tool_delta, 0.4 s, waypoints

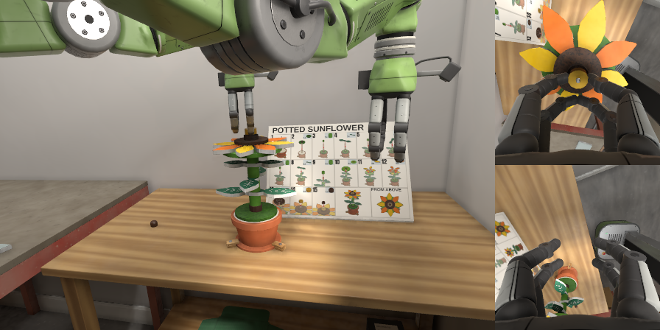R 239 123 505, 0 100 0, -48 0 -88, 49, tips 18 -33 147, 18 32 147, -18 32 146, -18 -32 147. L -18 100 715, 0 100 0, 0 0 -100, 22, tips 19 20 146, 18 -19 146, -18 -5 141, -18 6 141. Base. Camera 402, -2 26 97, 100 7 0

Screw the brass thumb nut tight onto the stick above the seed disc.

R500500500t500500500i500501500m500500500r500500500 L507486500501500605485t500477491i500532485m500517492r500483492 B500500500
